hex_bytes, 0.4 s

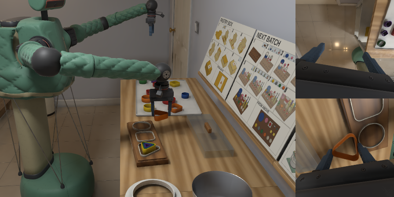R 65 602 1288, 0 100 0, -100 0 -7, 69. L 31 390 2331, 0 100 0, -14 0 -99, 110. Base. Camera 704, 0 38 93, 100 0 0

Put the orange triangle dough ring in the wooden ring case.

CA49AF80380280877175E800800800800800800000800800800
